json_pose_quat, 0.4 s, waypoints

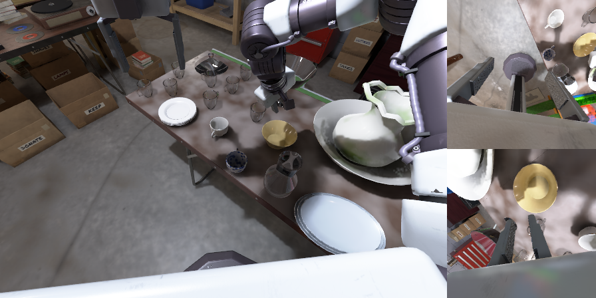R 587 -242 914, 22 -41 -89, -43 78 -46, 26. L 505 99 1136, 0 0 -100, 0 -100 0, 104. Camera 128 -8 1343, 58 -6 -81, -10 -100 0
{"right": {"position": [0.587, -0.242, 0.914], "rotation": [0.058, -0.241, 0.941, -0.231], "gripper": 0.026}, "left": {"position": [0.505, 0.099, 1.136], "rotation": [0.001, -1.000, 0.000, 0.001], "gripper": 0.104}}

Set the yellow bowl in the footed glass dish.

{"right": {"position": [0.558, -0.188, 0.829], "rotation": [0.028, -0.114, 0.964, -0.240], "gripper": 0.032}, "left": {"position": [0.505, 0.101, 1.135], "rotation": [0.000, -1.000, 0.000, 0.000]}}
